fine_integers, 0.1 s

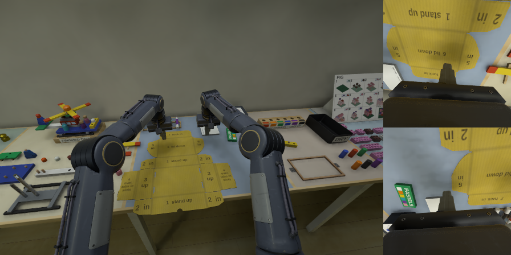R 691 -164 73, 17 -3 -99, 1 100 -3, 0. L 680 61 74, 17 -8 -98, 1 100 -8, 0. Base. Camera 60 -10 612, 78 -9 -62, -11 -99 0
69119,-16423,7261,82,29723,-408,0,68044,6123,7392,112,29637,-1256,0,0,0,0

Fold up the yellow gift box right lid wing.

69112,-16521,6185,81,29726,-411,0,68036,6016,6521,117,29643,-1256,0,4,0,-2
